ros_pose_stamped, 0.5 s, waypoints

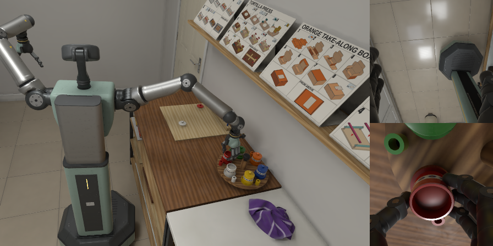R -142 -811 84, 0 0 -100, -89 -46 0, 47, tips 0 -33 145, 23 23 147, 0 32 147, -23 22 146. L 489 413 319, 0 0 -100, 0 -100 0, 126, tips 0 76 145, 23 -74 147, 0 -74 147, -23 -74 147. Base. Camera -1219 -259 1104, 79 -19 -58, -15 -98 12
right_pose: {position: {x: -0.1419, y: -0.8112, z: 0.0839}, orientation: {x: -0.856, y: 0.518, z: 0.002, w: 0.000}}
right_gripper: {position: 0.0474}
right_thumb: {thumb_x: 0.0000, thumb_y: -0.0327, thumb_z: 0.1449}
right_index: {index_x: 0.0230, index_y: 0.0228, index_z: 0.1471}
right_middle: {middle_x: 0.0000, middle_y: 0.0324, middle_z: 0.1467}
right_ring: {ring_x: -0.0230, ring_y: 0.0219, ring_z: 0.1463}
left_pose: {position: {x: 0.4890, y: 0.4133, z: 0.3192}, orientation: {x: 1.000, y: 0.000, z: -0.001, w: 0.000}}
left_gripper: {position: 0.1261}
left_thumb: {thumb_x: 0.0000, thumb_y: 0.0757, thumb_z: 0.1449}
left_index: {index_x: 0.0230, index_y: -0.0741, index_z: 0.1465}
left_middle: {middle_x: 0.0000, middle_y: -0.0741, middle_z: 0.1465}
left_ring: {ring_x: -0.0230, ring_y: -0.0741, ring_z: 0.1465}
base: {forward: 0.0000, left: 0.0000, turn_left: 0.000}

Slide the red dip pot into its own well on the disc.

right_pose: {position: {x: -0.1260, y: -0.8260, z: 0.0832}, orientation: {x: -0.940, y: 0.340, z: -0.003, w: 0.001}}
right_gripper: {position: 0.0327}
right_thumb: {thumb_x: 0.0000, thumb_y: -0.0121, thumb_z: 0.1390}
right_index: {index_x: 0.0230, index_y: 0.0094, index_z: 0.1432}
right_middle: {middle_x: 0.0000, middle_y: 0.0193, middle_z: 0.1439}
right_ring: {ring_x: -0.0230, ring_y: 0.0110, ring_z: 0.1435}
left_pose: {position: {x: 0.4893, y: 0.4129, z: 0.3192}, orientation: {x: 1.000, y: 0.000, z: 0.000, w: 0.000}}
